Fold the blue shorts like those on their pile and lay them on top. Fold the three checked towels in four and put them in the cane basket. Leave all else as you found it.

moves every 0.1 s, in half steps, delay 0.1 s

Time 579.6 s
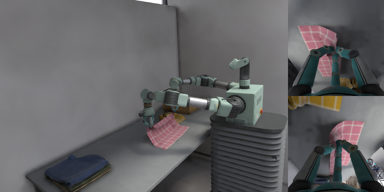C514 R554645685491599489549495413000t500497647i511501649m505506642e629589702 L500650617500600500401500517001t500504646i508492646m493494646e539584558

R497510505500498500500 L497508505
hold
R502500501 L502500501
hold
hold
hold
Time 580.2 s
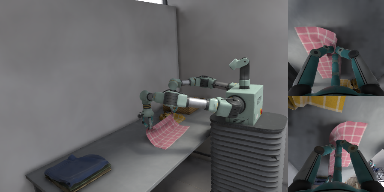C514 R553647686492599490550495413000t500497647i511501649m505506642e628590701 L498652617500600500402500519001t500504646i508492646m493493646e539585559

hold
R507500497499500502500 L506498499
R510504495 L509500496
R516508493499498506500 L511502493
R520510491499498506500 L514504492500502500500
R525514487498496511500 L518506490
R528518485498496511500 L522508488
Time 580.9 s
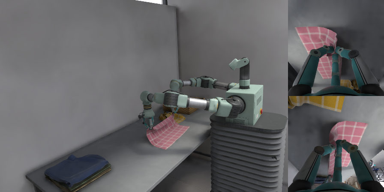C514 R555649684489599489551496414000t500497647i511501649m505506642e631592705 L500653616500600500402500519001t500504646i508492646m493493646e539585557

R532522482497496512500 L524512484500502500500
R535524482496496514500 L527514484
R535524482496496514500 L527514484500504500500
R535526482496496514500 L527516484
R532524482496496514500 L526516485500504500500
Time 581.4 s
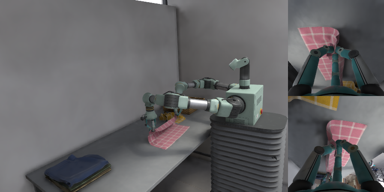C514 R561654681480597486553499416000t500497646i511501649m505506642e639598713 L505656613500600500402500521001t500504646i508492646m493493646e538586551

R531524481498496515500t500533473 L527516484
R528524485498494515500 L527516484498504499500
R530526486499494516500 L527516484
R529526487499494516500m526476467 L525518483500504500500
R527524486499496516500 L526518485500504500500
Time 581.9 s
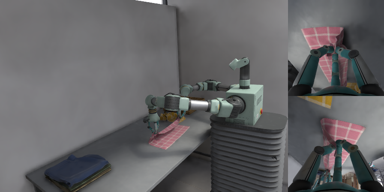C514 R566659677471594484556504418000t500497646i511500649m505506642e647604718 L509660610500600500403500523001t500504646i508492646m493493646e538588547

R526524485499496516500 L526518485
R526522485499496516500 L524518484500504500500
R526524488501496517500 L524520484500504500500
R524522489501494517500 L524520484
R522522490501494517500 L526520485500504500500
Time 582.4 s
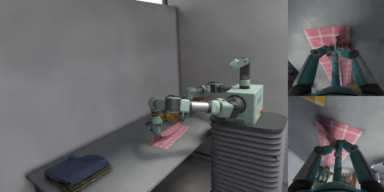C514 R570664675460590483558511419000t500497646i511500649m506506642e653611722 L514665607500600500403500526001t500504646i508492646m493493646e539590542

R521522489501494517500 L526520485500504500500
R520522491502496515500 L525520487499506502500
R520520491502496515500 L523520486
R519520493502498515500 L522520488500506500500
R516518493502498515500 L521518489
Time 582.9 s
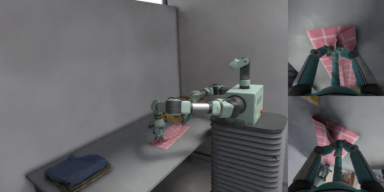C514 R574669673451586483559518422000t500498646i511500649m506506642e659617724 L518669604500600500404500528001t500504646i508492646m493493646e539592539

R513514494501498513500 L518516490500506500500
R510510495503498511500 L514514492
R509508496502498508500 L511510493
R508506495 L509506496500502500500e500496504
L507502497e500496504
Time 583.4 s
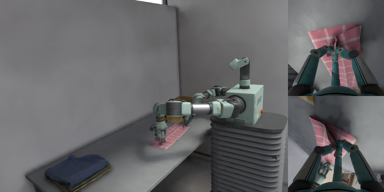C514 R575671672446582483559523423000t500498646i511500649m506506642e663621725 L520672603500600500405500531001t500504646i508492646m493493646e539594537

R503500499501500503500
L503498499
hold
hold
hold
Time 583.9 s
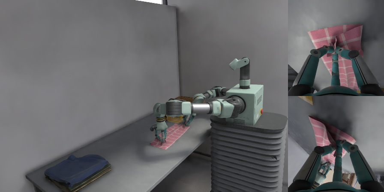C514 R575672672445582484559524423000t500498646i511500649m506506642e663621725 L521673603500600500405500531001t500504646i508492646m493493646e539593537

hold
hold
hold
hold
hold
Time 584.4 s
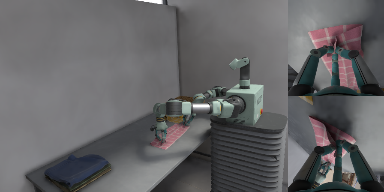C514 R575672672445582484559524423000t500498646i511500649m506506642e663621725 L521673603500600500405500531001t500504646i508492646m493493646e539593537

hold
hold
hold
hold
hold
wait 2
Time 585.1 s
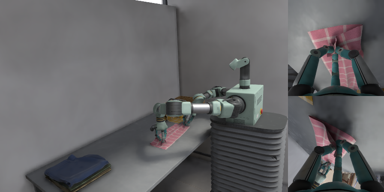C514 R575672672445582484559524423000t500498646i511500649m506506642e663621725 L521673603500600500405500531001t500504646i508492646m493493646e539593537

hold
hold
hold
hold
L504502498
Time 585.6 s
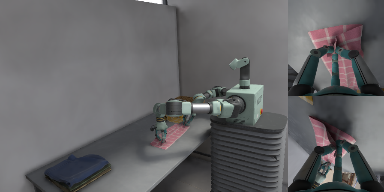C514 R575672672445582484559524423000t500498646i511500649m506506642e663621725 L521673603500600500405500531001t500504646i508492646m493493646e539593537

L505506496
L508512495
L509514494
L509514494
L507514493
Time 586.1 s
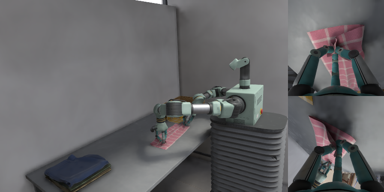C514 R575672672445582484559524423000t500498646i511500649m506506642e663621725 L521675602500600500405500531001t500504646i508492646m493493646e539595537

L506510494
L504506498
L503502499
hold
hold
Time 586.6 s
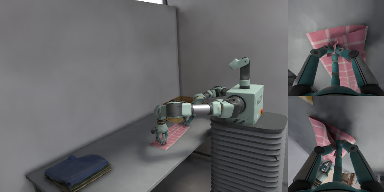C514 R575672672445582484559524423000t500498646i511500649m506506642e663621725 L522677601500600500405500531001t500504646i508492646m493493646e539595536

L504500498t500468474i464524464
L505500496t500477482i472519474m527519473
L504500493t500503496i495506493m504505493
L504500490t500526500i518493500m481492500
L504500490t500528501i523488502m476488501
L504496490t500527501i524487503m474486502
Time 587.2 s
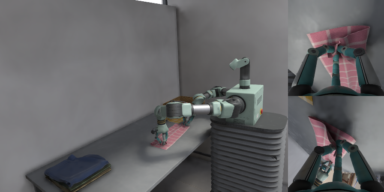C514 R575672672445582484559524423000t500498646i511500649m506506642e663621725 L522677600500600500405500531031t500524646i520488645m480489645e539596535

L504496490t500517500i513493501m486492501
L505498489t500510501i507496501m493496501
L504498490t500503501m499499501
L505498489t500490498i489506497m512506497
L504500490t500476493i474515489m526515489
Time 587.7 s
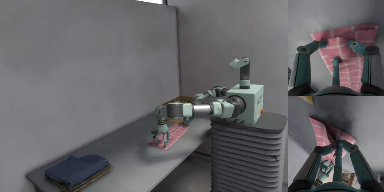C514 R575672672445582484559524423000t500498646i511500649m506506642e663621725 L522677598500600500405500531056t500538646i530483646m469482646e540596533

L504500490t500469488i464521480m536520480
L504498490t500506503i510494504m491495504
L504498490t500518507
L504498490i526484510m475484510
L504500490i511493502m489493502
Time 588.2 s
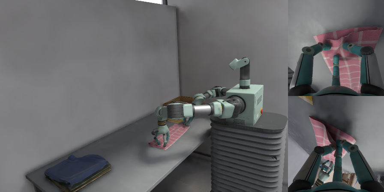C514 R575672672445582484559524423000t500498646i511500649m506506642e663621725 L523677596500600500405500532047t500532646i527485646m473485646e540596531

L505502489t500505500i507496501m494496501
R500498500 L503502488i506497501m495497501
L503500488t500505499
L503500488m496497501
L505500489t500501500i506497502
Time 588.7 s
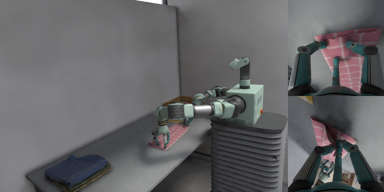C514 R575672672445582484559524423000t500498646i511500649m506506642e663621725 L523677595500600500405500531057t500538646i530482646m468482646e541596530

Lt500498501
L504500493
Li505499501m498498501
hold
hold
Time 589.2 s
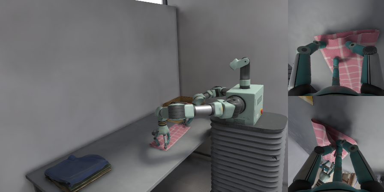C514 R575672672445582484559524423000t500498646i511500649m506506642e663621725 L523677593500600500405500531058t500536647i531481647m468481647e541596529

Li504499501m499499500
hold
hold
Li504500501m499500500
Rt500532474
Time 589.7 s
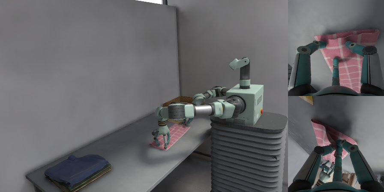C514 R575672672445582484559524423000t500498646i511500649m506506642e663621725 L523677593500600500405500531058t500536647i532481647m468481647e541596529

hold
Lm500500501
Li503500501
hold
hold
Lm500501500
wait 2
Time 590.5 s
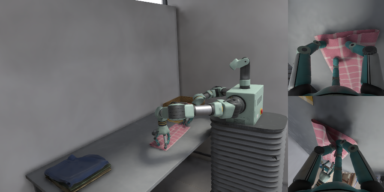C514 R575672672445582484559524423000t500498646i511500649m506506642e663621725 L523677593500600500405500531057t500536647i532482647m469482647e541596529

R505498496
R507500493
R511500490 Li502500500
R513500487
R513500487
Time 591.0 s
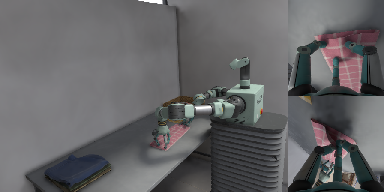C514 R576672671445582484559524423000t500498646i511500649m506506642e663622725 L523677593500600500405500531057t500536647i532482647m469482647e541596529

R513500487 Lm500500499
R510500492500498500500
R508500495
hold
Lm500500501
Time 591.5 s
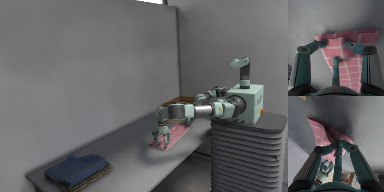C514 R578673669445582483559524423000t500498646i511500649m506506642e663622725 L523677593500600500405500531057t500536647i532482646m469482646e541596529

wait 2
Li501500501
Rt500528478i459481460m524481472 L502498501
R501496498t500507492i478492482m506491491 L502494501
Rt500483500i506507496m480506503 L502488501
R501494498t500476501i516513498m470513505 L503484499
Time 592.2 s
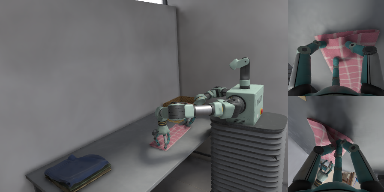C514 R578673669445582483559524423002t500494644i513501647m505507640e663622725 L523677593500600500405500531057t500536647i532482647m469482647e541596529

R503494499t500471502i518515499m465515507 L503482499
Rt500483501i513511501m478506503 L503480499i499500500
R504494500t500494500i504505500m491499500 L502480501i499500499
Rm499497500 L502480501
R506494501 L503478499
